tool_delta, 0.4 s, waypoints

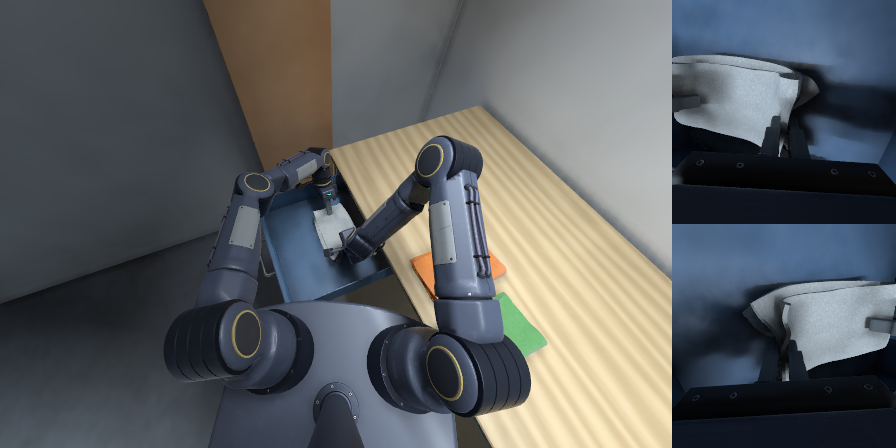R 37 844 382, -15 92 36, -35 -39 85, 9. L -28 843 540, 15 92 -36, -35 39 85, 9. Base. Head 6 60. Camera 1555, 0 87 49, 100 0 0

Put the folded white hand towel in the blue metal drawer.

R488491519500500500496 L487515518500500500496 B500500500 E501500
